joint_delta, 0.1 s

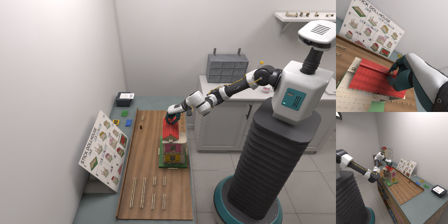R joints 8 46 114 7 -100 67, 423 -507 271, 8 -11 -99, 46 -88 13, 0, tips 16 40 122, 19 64 125, 6 43 74, -10 40 66, -21 40 59. Torso joints 457. Base. Camera 1149 86 1119, -59 -50 -63, -65 76 0

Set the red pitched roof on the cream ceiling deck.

R493498497496508503500t500507498i500493498m500501500r500500500l499500500 B500500500
